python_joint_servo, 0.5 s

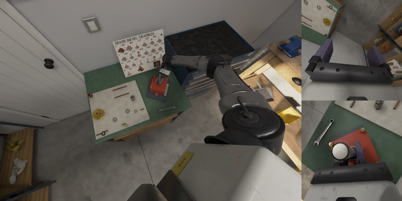R joints 45 58 -69 69 -56 77 -113, 464 -396 948, -19 71 -68, 97 26 1, 22. L joints -23 135 28 92 130 -87 21, 486 395 1433, 0 0 -100, 0 100 0, 94. Torso joints 584. Base. Head -45 68. Camera 200 -40 1628, 26 -26 -93, -71 -71 0
right.servo_j([0.779, 1.014, -1.203, 1.196, -0.982, 1.340, -1.970])
right.gripper.move(0.022)
left.servo_j([-0.403, 2.355, 0.494, 1.601, 2.277, -1.514, 0.365])
left.gripper.move(0.094)
torso.move(0.584)
base.move(0.000, 0.000, 0.000)
head.move(-0.784, 1.187)

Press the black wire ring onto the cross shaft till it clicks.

right.servo_j([0.778, 1.013, -1.203, 1.194, -0.982, 1.340, -1.970])
right.gripper.move(0.033)
